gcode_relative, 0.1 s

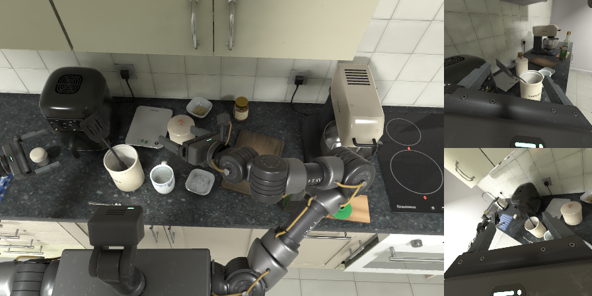R 401 -96 501, 61 73 -31, 60 -68 -42, 99. L 491 350 300, 51 -86 -7, -83 -47 -30, 110. Base. Camera -113 -193 1223, 55 -2 -84, -1 -100 2

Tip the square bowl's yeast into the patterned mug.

T1 G91 G1 X17.5 Y12.6 Z-7.0 A-1.3 B1.2 C-2.3 S94.3
